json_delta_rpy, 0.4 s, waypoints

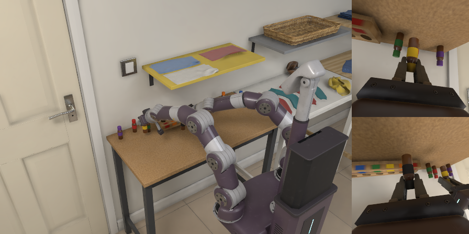R 575 84 99, 74 25 -63, -31 95 1, 23. L 665 261 99, 77 0 -64, 0 100 0, 23. Base. Camera -606 872 1027, 71 -45 -54, -55 -84 -2

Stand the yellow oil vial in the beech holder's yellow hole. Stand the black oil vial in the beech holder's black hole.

{"right": {"position": {"x": 51.1, "y": -149.5, "z": 10.7}, "rotation": {"roll": 0.2, "pitch": 0.2, "yaw": -10.4}, "grip": 0.21}, "left": {"position": {"x": -9.8, "y": -113.3, "z": 9.3}, "rotation": {"roll": 0.0, "pitch": 0.1, "yaw": -0.1}, "grip": 0.20}, "base": {"forward": 0.0, "left": -0.1, "turn_left": 0.0}}
